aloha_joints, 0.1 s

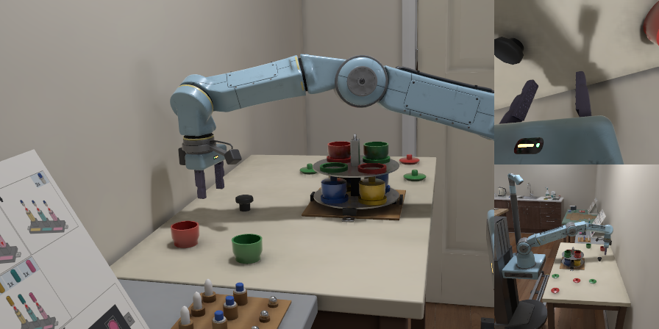R joints -11 65 8 35 -37 96 -4, 751 155 925, 0 0 -100, 18 98 0, 64. Torso joints 488. Base. Camera 266 1314 1287, 31 -92 -24, -95 -30 -6
[-0.185, 1.135, 0.141, 0.617, -0.640, 1.677, -0.063, 0.89, 0.488, 0.000, 0.000, 0.000]

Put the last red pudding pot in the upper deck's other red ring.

[-0.187, 1.136, 0.140, 0.615, -0.641, 1.678, -0.063, 0.89, 0.488, 0.000, 0.039, 0.000]
